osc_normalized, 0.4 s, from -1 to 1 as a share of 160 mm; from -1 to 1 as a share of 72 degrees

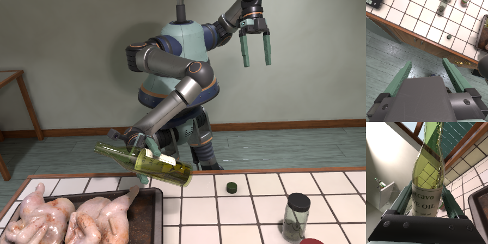R 479 -529 1118, 90 -39 22, -5 -58 -81, 62. L 432 -26 1234, 36 -23 -90, -30 -95 12, 80. Camera 938 -822 1539, -65 58 -49, 69 73 -6

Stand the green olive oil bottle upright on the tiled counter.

[0.168, 0.448, 0.035, -0.186, 0.030, 0.132, -0.31, 0.217, -0.088, -0.329, -0.077, -0.176, -0.115, -1.00]
